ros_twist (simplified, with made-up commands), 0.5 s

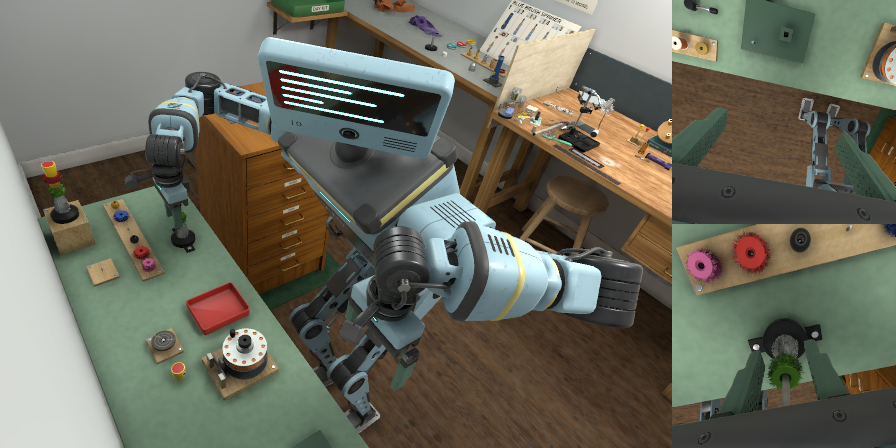R 435 -305 86, 0 0 -100, 1 -100 0, 42. L 346 378 297, 0 0 -100, 0 -100 0, 110. Base. Camera 705 660 944, -49 -57 -66, -82 57 11

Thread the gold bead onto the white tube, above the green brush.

right_twist: {linear: {x: 0.128, y: -0.141, z: 0.001}, angular: {x: 0.00, y: 0.00, z: 0.00}}
right_gripper: {position: 0.034}
left_twist: {linear: {x: 0.000, y: 0.000, z: 0.000}, angular: {x: 0.00, y: 0.00, z: 0.00}}
left_gripper: {position: 0.110}
cmd_vel: {linear: {x: 0.000, y: 0.000}, angular: {z: 0.000}}
